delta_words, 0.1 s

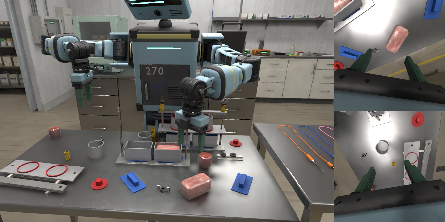R -350 286 897, 0 100 0, -6 0 -100, 69. L 84 391 694, 0 100 0, 70 0 -71, 78. Base. Camera 587, 0 35 94, 100 0 0

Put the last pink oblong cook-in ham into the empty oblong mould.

R left 22 up 6 near 2 tipaway 0 L right 13 down 53 near 8 cw 7 B500500500
